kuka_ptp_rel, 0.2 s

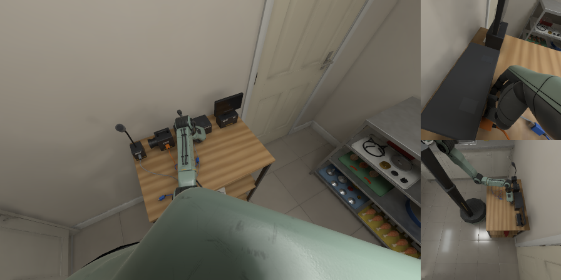R joints 64 30 72 -14 -83 85, 360 -617 892, 45 -4 -89, -73 -60 -34, 0, tips 22 43 127, 25 69 130, 8 54 76, -14 51 68. Torso joints 722. Base. Head -71 53. Camera 55 -72 1694, 20 -57 -80, -95 -33 0

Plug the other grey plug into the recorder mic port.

PTP_REL {A1 -0.01, A2 0.11, A3 -0.27, A4 -0.01, A5 0.11, A6 0.03}
GRIP(0.3)
